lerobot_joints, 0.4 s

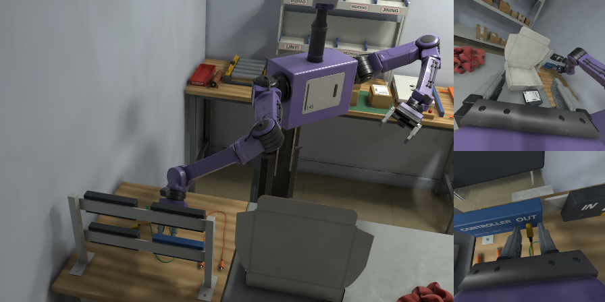R joints 88 27 -59 94 -49 75 -129, 301 -768 117, 56 -52 -65, -68 -73 0, 34. L joints 139 61 38 129 30 -18 97, 460 53 397, 31 -92 -25, -87 -38 32, 94. Torso joints 831. Base. Camera 1414 -1247 1222, -72 45 -53, 51 86 4
{"right_j1.pos": 87.7, "right_j2.pos": 27.0, "right_j3.pos": -58.8, "right_j4.pos": 93.7, "right_j5.pos": -49.5, "right_j6.pos": 74.9, "right_j7.pos": -129.1, "right_grip.pos": 37, "left_j1.pos": 139.0, "left_j2.pos": 60.9, "left_j3.pos": 38.0, "left_j4.pos": 128.8, "left_j5.pos": 29.9, "left_j6.pos": -18.1, "left_j7.pos": 96.9, "left_grip.pos": 100, "t1.pos": 830.5, "forward.pos": 0.0, "left.pos": 0.0, "turn_left.pos": 0.0}

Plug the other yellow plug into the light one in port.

{"right_j1.pos": 89.9, "right_j2.pos": 25.2, "right_j3.pos": -61.1, "right_j4.pos": 99.4, "right_j5.pos": -50.8, "right_j6.pos": 77.7, "right_j7.pos": -129.8, "right_grip.pos": 37, "left_j1.pos": 139.2, "left_j2.pos": 61.1, "left_j3.pos": 37.8, "left_j4.pos": 128.9, "left_j5.pos": 29.8, "left_j6.pos": -18.2, "left_j7.pos": 97.0, "left_grip.pos": 100, "t1.pos": 830.5, "forward.pos": 0.0, "left.pos": 0.0, "turn_left.pos": 0.0}
